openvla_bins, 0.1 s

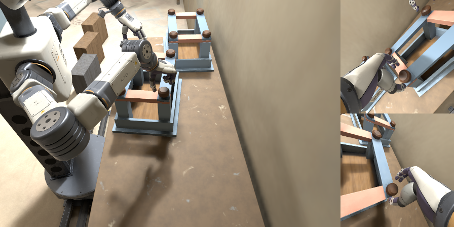R -32 -112 883, 0 68 73, 74 -49 46, 59, tips 16 10 124, 24 83 125, 6 83 125, -10 40 66, -21 39 59. L -173 -335 1097, 1 68 73, -95 -22 21, 59, tips 15 -10 124, 24 -83 125, 6 -84 125, -10 -41 66, -22 -39 59. Camera 821, -1 -68 -73

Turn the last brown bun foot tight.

130 128 129 127 130 128 155 128 128 128 128 128 128 128 128 128 128 128 128 128 128 128 128 128 128 128 128 128 156 128 128 128 128 128 128 128 128 128 128 128 128 128 128 128
